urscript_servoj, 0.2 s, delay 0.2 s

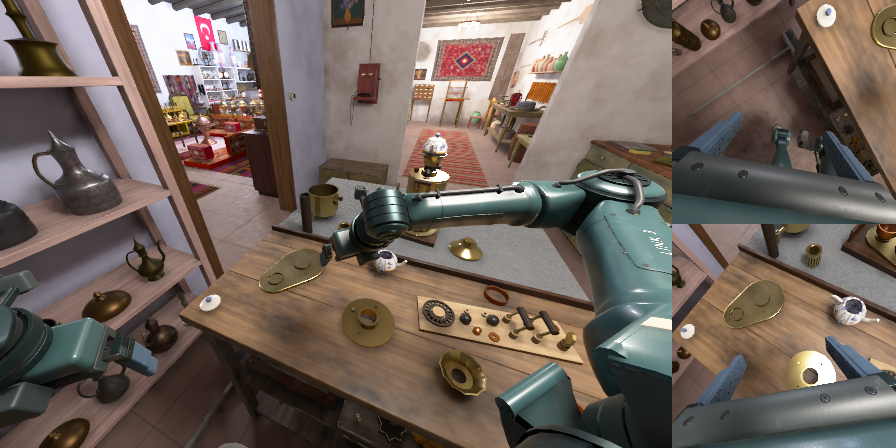R joints 98 59 -98 130 59 -76 -105, 464 -212 217, 57 -1 -82, 0 -100 1, 110. L joints 94 62 -85 136 86 -91 -106, 354 209 219, 21 0 -98, 0 -100 0, 110. Torso joints 398. Base. Head -23 33. Camera 111 -34 556, 77 -32 -55, -38 -92 0
servoj([1.7128, 1.0307, -1.7130, 2.2609, 1.0256, -1.3313, -1.8265]) # right
rq_move(0) # right
servoj([1.6415, 1.0776, -1.4854, 2.3812, 1.4955, -1.5906, -1.8435]) # left
rq_move(0) # left
set_torso([0.398])
set_base([0.000, 0.000, 0.0000])
set_head([-0.3937, 0.5781])

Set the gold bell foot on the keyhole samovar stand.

servoj([1.7000, 1.0667, -1.7188, 2.2415, 0.9974, -1.3160, -1.8352]) # right
rq_move(88) # right
